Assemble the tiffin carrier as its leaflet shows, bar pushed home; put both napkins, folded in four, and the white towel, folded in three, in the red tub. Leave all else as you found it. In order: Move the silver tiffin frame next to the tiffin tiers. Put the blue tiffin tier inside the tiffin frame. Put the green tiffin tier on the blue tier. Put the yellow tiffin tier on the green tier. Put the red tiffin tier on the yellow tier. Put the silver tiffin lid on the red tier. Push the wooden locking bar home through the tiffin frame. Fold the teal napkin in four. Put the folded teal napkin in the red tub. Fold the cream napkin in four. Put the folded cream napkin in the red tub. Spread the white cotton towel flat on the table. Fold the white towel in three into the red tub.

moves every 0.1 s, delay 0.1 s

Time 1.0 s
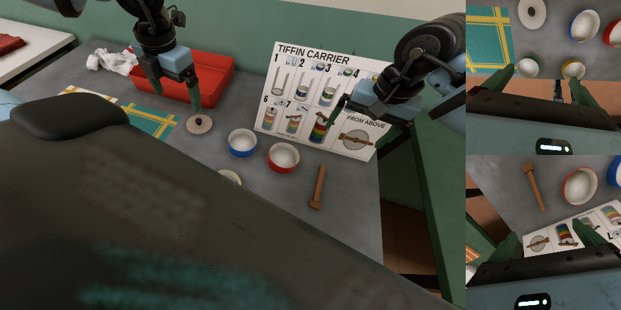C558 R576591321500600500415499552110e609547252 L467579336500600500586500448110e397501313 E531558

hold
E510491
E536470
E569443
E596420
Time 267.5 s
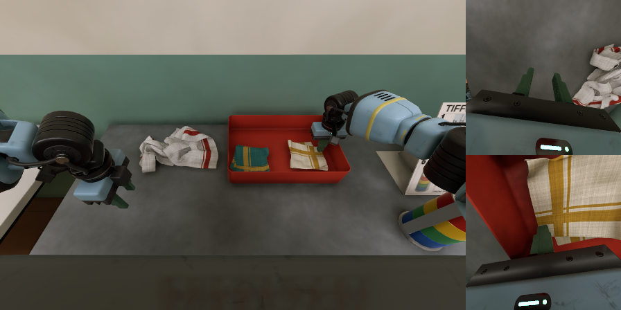C552 R587640366507600499400507503000e602562295 L433610299500600500499500600039e367539264 E500552

R495482499
R488480498500500501500
R480478497500500502500e504486501
R475478497500500503500
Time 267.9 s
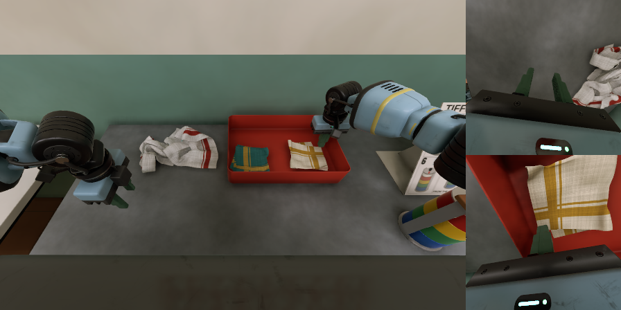C552 R585631365507600500400507503000e604558294 L433610299500600500499500600039e367539264 E500552

R474479497500500503500
R474479497500500503500
R476481497500500503500
R482486497
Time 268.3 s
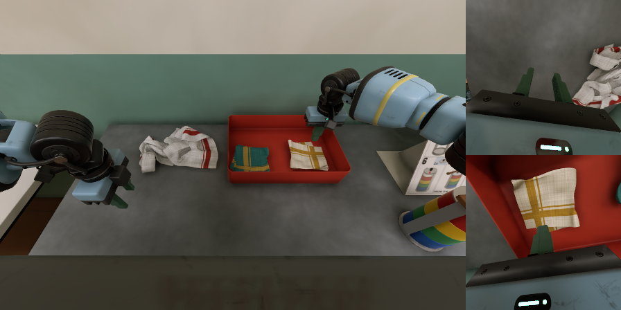C552 R572620364502600500400502503000e604552295 L433610298500600500499500600039e367539264 E500552

R489491498
R495496499
R498499500500500501500
hold
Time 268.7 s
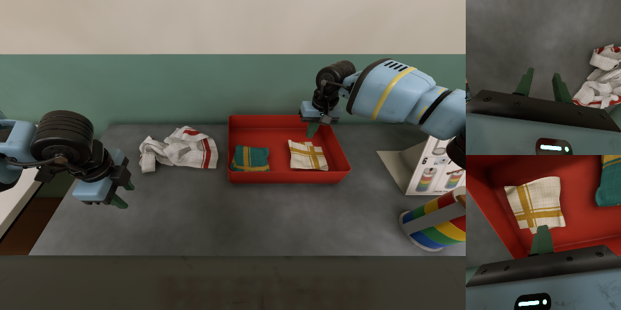C552 R568617363501600500400501503000e603551296 L433610298500600500499500600039e367539264 E500552

hold
hold
B500503500
B500508500
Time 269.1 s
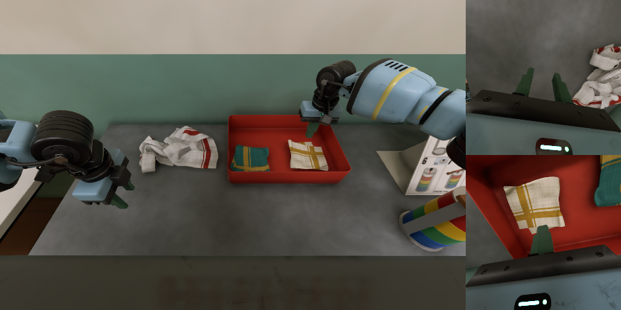C552 R568617363500600500400500503000e603551296 L433610298500600500499500600039e367539264 E500552

B499514500
B499519500
B500524500
B500528499
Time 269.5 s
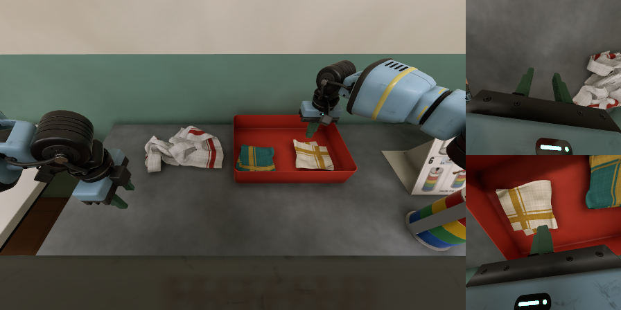C552 R568617363500600500400500503000e605551296 L433610298500600500499500600039e368539264 E500552

B499531499
B499534500
B499536500
B500536500
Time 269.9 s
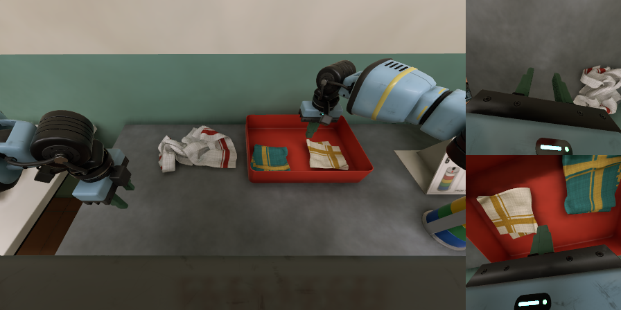C552 R568617363500600500400500503000e605551296 L433610298500600500499500600039e368539264 E500552

B500535499
B499535499
B499533500
B499530500
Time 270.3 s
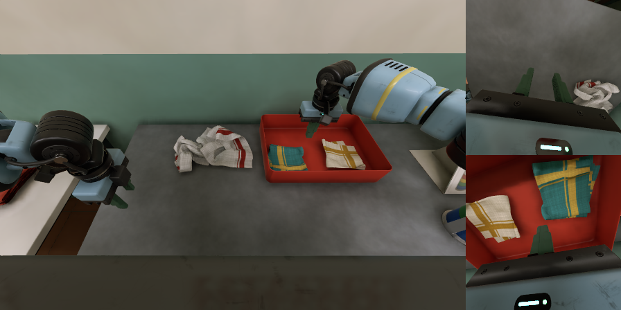C552 R568617363500600500400500503000e605551295 L433610298500600499499501600039e368539264 E500552

B500526500
B500522500
B500517500
B500512499
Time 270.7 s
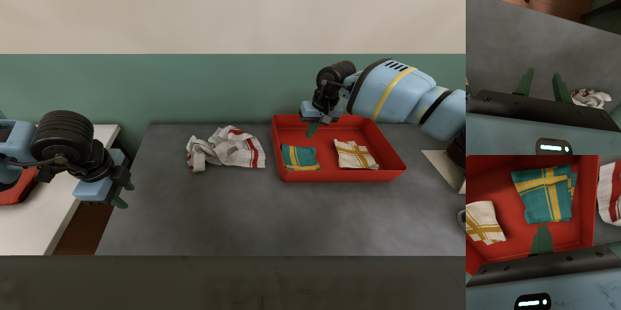C552 R568617363500600500400500503000e604551295 L433610298500600500499500600039e367539264 E500552

B500506500
hold
hold
hold
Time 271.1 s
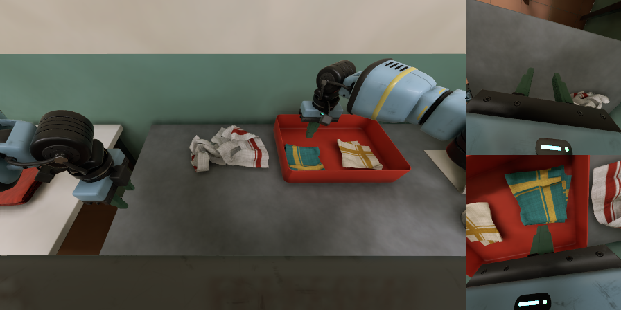C552 R568617363500600500400500503000e603551295 L433610298500600500499500600039e367539264 E500552

R500500500
hold
hold
hold
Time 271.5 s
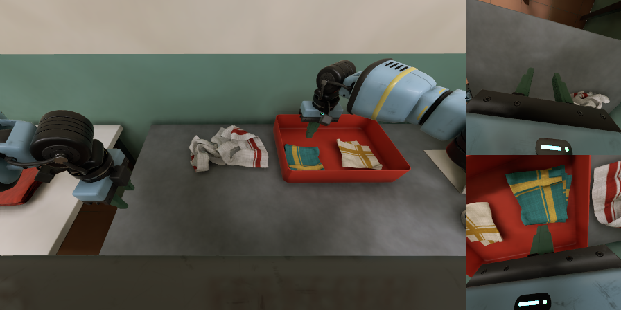C552 R568617363500600500400500503000e603551296 L433610298500600500499500600039e367539264 E500552

R500498498500501501500 L505500504502500500500
R500496495501503502510 L511500510504500500500
R500493490501506505507 L521500518507501501500
R501491487502509507509 L529500525510501501500
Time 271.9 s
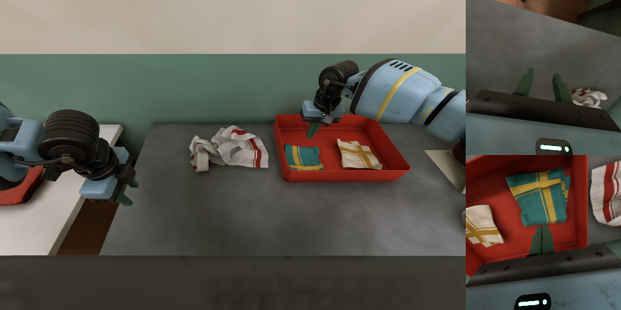C552 R568616362498600501400498506007e605551295 L436610301500600504499496600039e368539266 E500552

R501490485502511507500 L533500529511501501500
R501489484502511508503 L534500530512500501500
R500488484502510508500 L535500530512501501500e531497531
R501489484501510508504 L535500530512501501497e533497529
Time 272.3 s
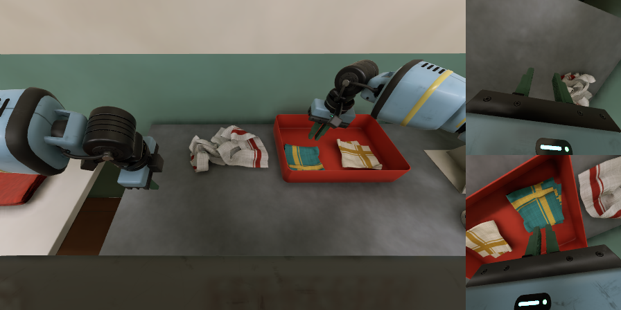C552 R569611355487599505403486521011e615550288 L451610314498598520501480598039e378538279 E500552

R500490484501511508500 L535500530513501501500e533499526
R499490485502511508503 L535499530513501500500
R498491484502510508500 L534500530512501500500
R498491484502510508503 L534501530512501501500
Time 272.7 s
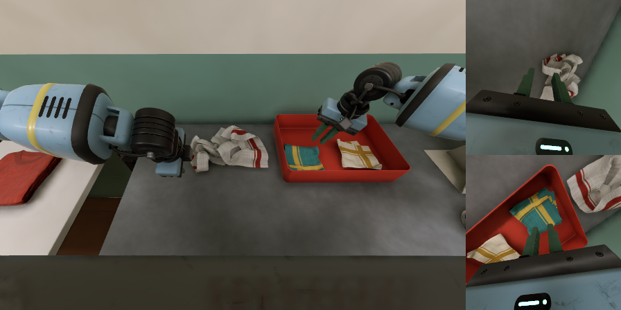C552 R568607348477597511410475536018e624549280 L466610327497593537502463593036e393538291 E500552

R497492485503510508500 L532503528512501502500
R496494485503510508503 L531504527512501502500
R495495485504509508500 L528505525510500502500
R493496486506509508500 L525506522509500502497e532505511
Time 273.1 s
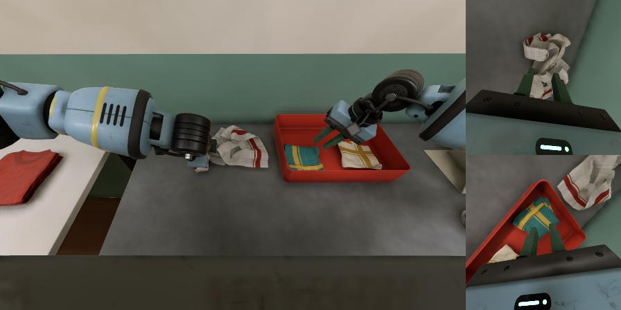C552 R567604342468593519420463547024e631550272 L479611339495585553505448585036e408541299 E500552

R492497486507508508500 L524507521509501502497
R492498485506508508505 L524508521509501502500
R491498485506508508500 L524508521509500502500
R490499485507508508503 L524509521509500503500
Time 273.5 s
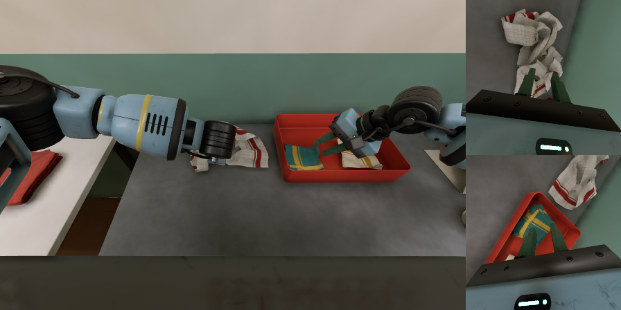C552 R564602335461586533432449553029e637550262 L490614349492577563507437578033e421544303 E500552

R490500485507508508500 L524509521509501503500
R490500486506508509500 L524509521509501502500
R490500486506508508500 L523508520509500502500
R491499487506507507503 L521507518508500502500
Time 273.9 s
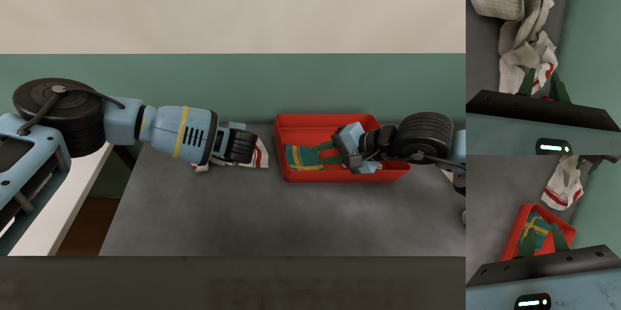C552 R560602329456577546445436554032e641552254 L500618358489568573510428569033e435549304 E500552

R493499490505505506500 L517505514506501502500
R495500493503503504500 L510503508504501501500
L504502504
L501501501501500500500
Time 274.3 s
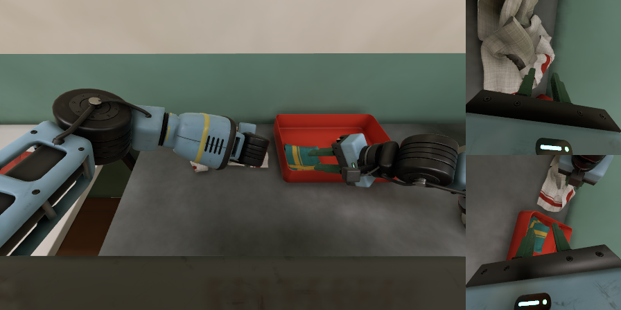C552 R557602325454571554454429554035e643553249 L506620363488562578512423563033e445553304 E500552

hold
hold
R499500501498502500500 L498499499
R498500503496505500500 L496497499500501499503
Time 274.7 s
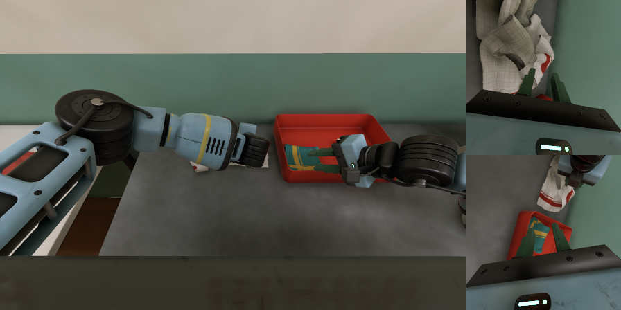C552 R557602325455571553455430555035e642553250 L506621363488561578512423562033e445553304 E500552

R497500505494508499500e494498515 L492495497500502498500
R496501506491511498500 L490493496500502498500
R495501507490513497500 L488491495500502498500
R495501507489514497503 L488492494499502498503
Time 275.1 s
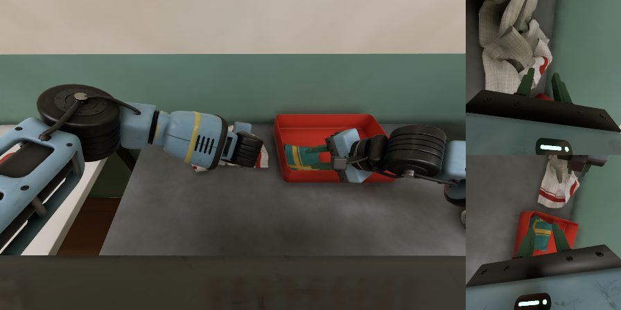C552 R555602327462577551461437567035e640553255 L503618362492561579512422562036e441552304 E500552

R495500507489514498500 L488491495499503498500
R494500506489514498500 L488491495500503497500
R494501506488513497500 L488491495500502497500
R494500507488514497500 L488491495500502498504
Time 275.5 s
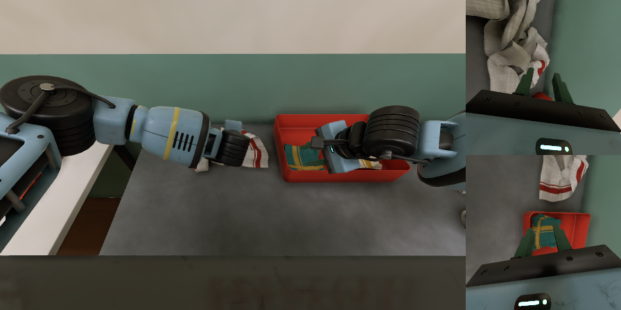C552 R553602330475586544475450583038e634553267 L498614359497562578511422562039e432548304 E500552

R495500507489514498500 L488491495500503498500
R495500506489514498500 L488491494500503498500
R494500505489514498500 L488491494500502498500e481490497
R494501505489513497500 L488491495499502498503e482490496
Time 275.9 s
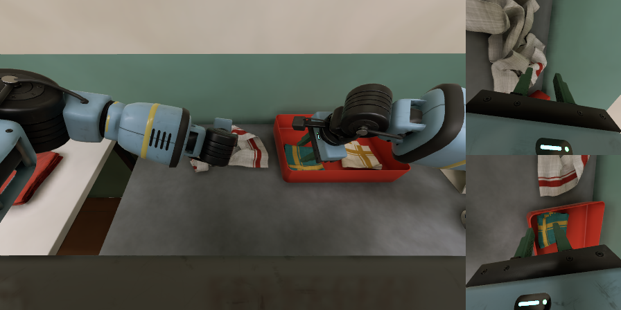C552 R550602333486594532493467594038e627553277 L493610357502562579511422561043e423545303 E500552

R494502506489513497500 L487492495499503498500e480492495
R494501506489514498500 L487492495500503497500e479493494
R494503504489514498500 L487493494500502497500
R494502504489514498500 L487491495500502498504
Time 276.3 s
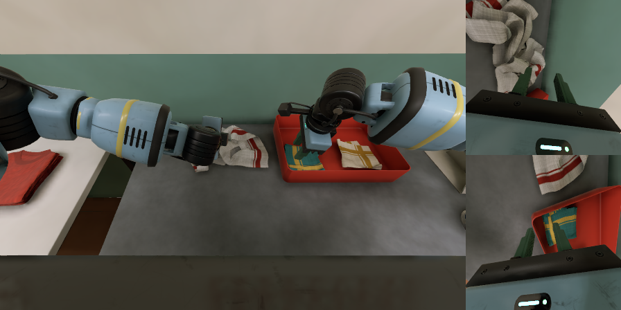C552 R548603335494598517512483598038e618552285 L487607355508562578510422561046e415542301 E500552

R494503504489514498500 L487493494500503498500
R494503504490514498503 L487493494500503498500
R493504505493515498500 L487493494499503497500
R492505506496516499500 L487493494499503496500
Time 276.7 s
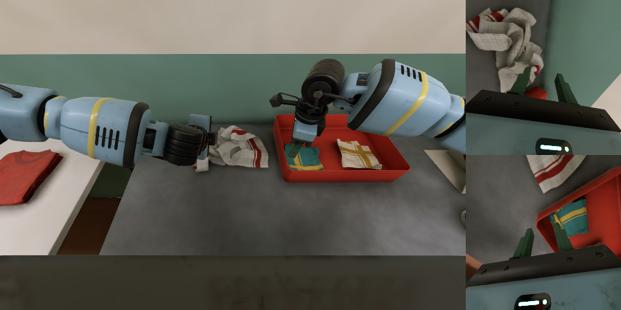C552 R545605337499600502532498595041e610553292 L481603352513562578510421561050e406539298 E500552

R491507507498517500500e488500507 L487493494498503496500
R491507508500517500500 L487494494498503497500
R492507507501518500500 L487494494499503497500
R492509506500518500500 L486495494499503496500
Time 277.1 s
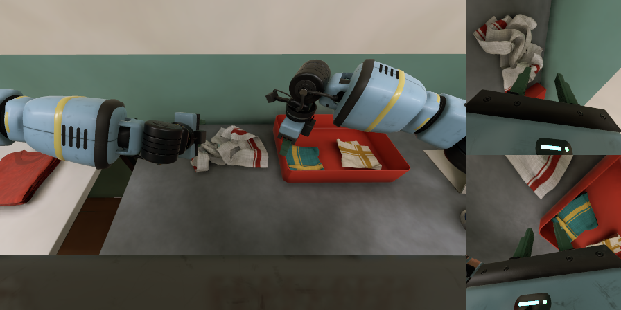C552 R541608340500600500558500581041e603554295 L475600349520563575509422562050e394538292 E500552

R492510507500518500500 L486494494498503496500
R492511507500518500500 L486495494498503496500
R492511506500518500500 L486495494498503496500
R492511505501517500500 L487495494498504497500e481495484
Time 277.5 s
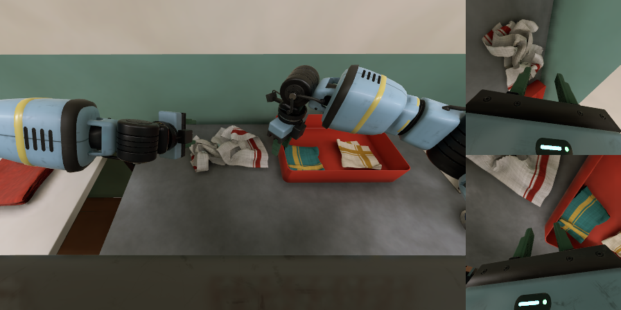C552 R538612343500600499576501565041e600556297 L470598347527563573507423564050e387537287 E500552

R492511506501517500500 L487495494499504497500e483494484
R492511506500518500500 L486496494499503496500
R491511506500518500500 L486495494498503496500
R491512505500518500500 L486495493498503496500
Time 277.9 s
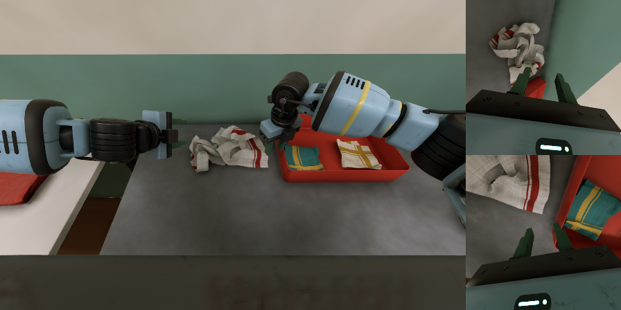C552 R534617345500600500591500542041e596559298 L464596344534563570506424565050e379536279 E500552

R492511506500518500500 L486495493498503496500
R493511506500517500500 L486495494498503497500
R492511506501517500500 L487495494499503497500
R493510505501516500500 L488496494499503497500e485506481
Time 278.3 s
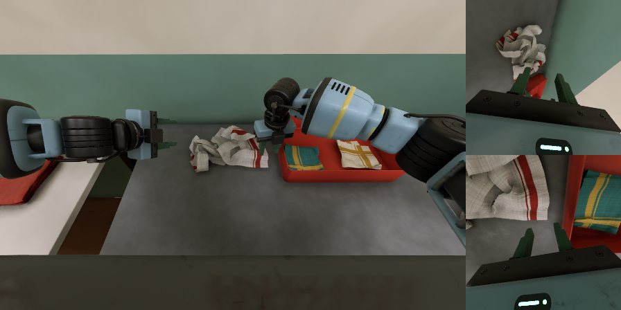C552 R531622348500600499599500517041e591562299 L458594341540562567505425566050e372535271 E500552

R494507504500512500500 L491497496499502497500
R496505502500507500500 L494498498499501498500
L497498499
R500501500500501500500
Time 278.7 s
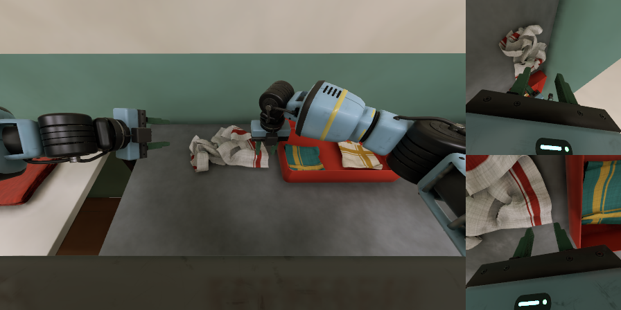C552 R529624349500600500600500501041e588564300 L454592339545561565504426567050e367536264 E500552

hold
R500500500
R500501500
R500504500
R500508500500500500503
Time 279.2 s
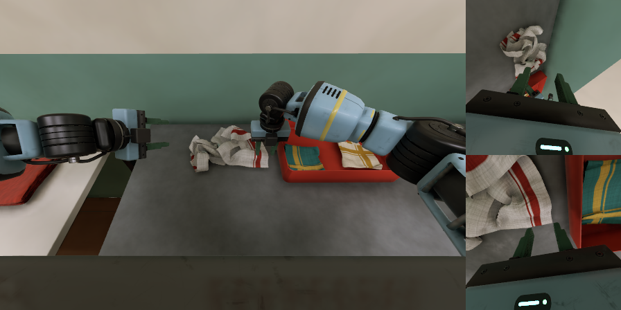C552 R528624349500600500600500501041e588564300 L454592339544562565504426567050e367536264 E500552

R499515500
R498521500500500500504
R498525500
R498524500
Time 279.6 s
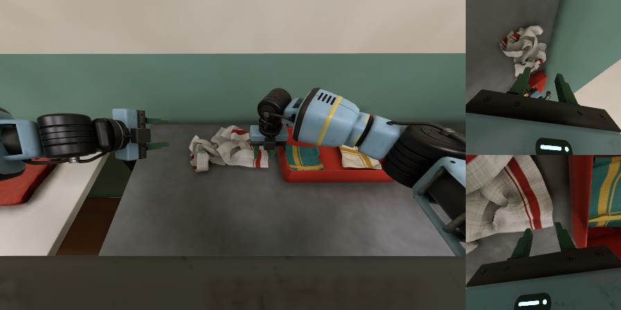C552 R528630349500600500600500501045e586567299 L454592339544562565504426567050e367536264 E500552

R499519500
R500512500
R500508500
R500507500
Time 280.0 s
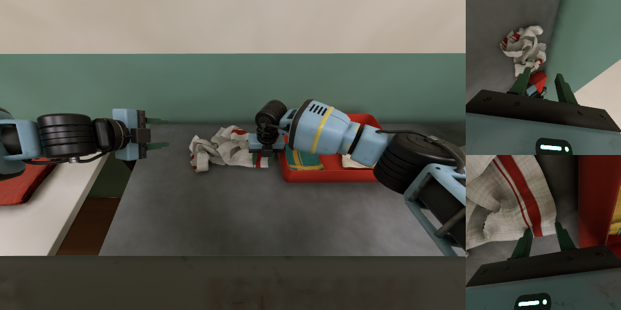C552 R528639349500600500600500501045e584570299 L454592339544562565504426567050e367536264 E500552

R500506500
R500504500
hold
hold
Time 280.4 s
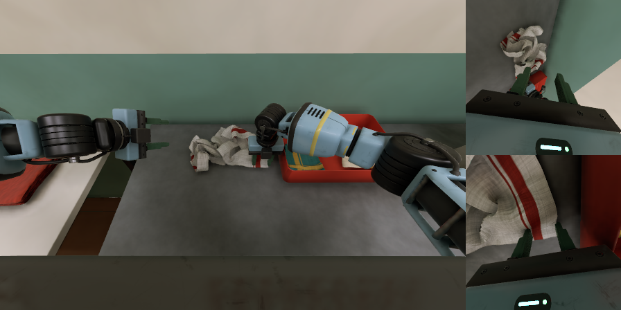C552 R528641349500600500600500501045e584571299 L454592339544562565504426567050e367536264 E500552

hold
R500502500500499500495
hold
hold
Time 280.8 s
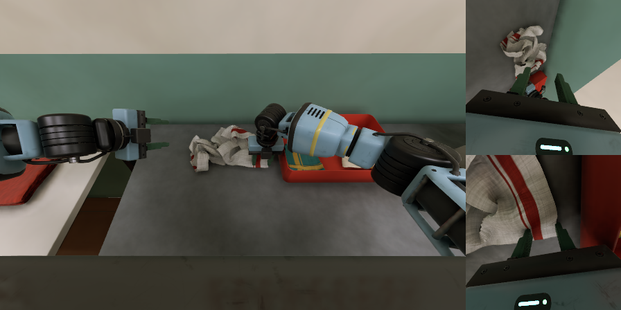C552 R528641349500600500600500501042e584571299 L454592339544562565504426567050e367536264 E500552

hold
R500502500500500499496
hold
hold
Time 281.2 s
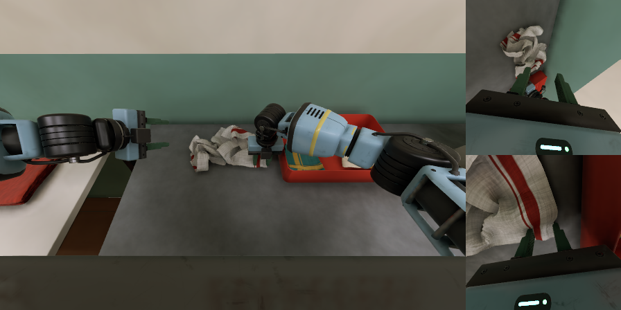C552 R527641349500600500600500502036e584571299 L454592339544562565504426567050e367536264 E500552

R501502499500500500496
hold
R501502500
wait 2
R501502500500501500496
